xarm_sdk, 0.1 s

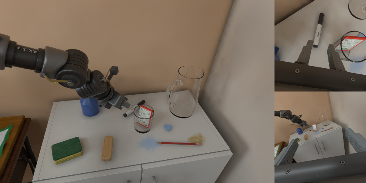R 413 -35 332, 30 95 -7, 95 -31 -5, 110. L 416 758 100, 51 40 -76, 61 -79 0, 35. Camera 353 228 572, 17 77 -61, 98 -19 4
right.set_servo_cartesian([413.3, -35.0, 331.9, -142.6, -84.9, 34.9])
right.set_gripper_position(850)
left.set_servo_cartesian([416.0, 758.5, 99.9, -179.9, -40.2, 37.9])
left.set_gripper_position(273)

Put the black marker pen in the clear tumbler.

right.set_servo_cartesian([413.3, -34.9, 331.9, -142.5, -85.0, 34.8])
left.set_servo_cartesian([420.1, 769.6, 66.8, -179.9, -37.3, 37.2])
